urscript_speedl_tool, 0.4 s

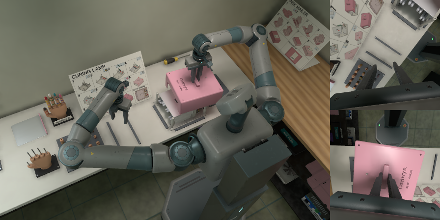R 213 1214 1042, 2 100 0, -93 2 -36, 20. L -180 1278 820, 0 100 0, 94 0 -34, 60. Base. Camera 1464, 3 82 57, 100 -4 0

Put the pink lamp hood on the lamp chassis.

speedl(in_tool([-0.006, 0.109, 0.024, -0.02, -0.01, -0.19]), a=5) # right
rq_move(255) # right
speedl(in_tool([-0.001, 0.000, 0.000, 0.00, 0.00, 0.00]), a=5) # left
rq_move(136) # left
set_base([0.000, 0.000, 0.000])
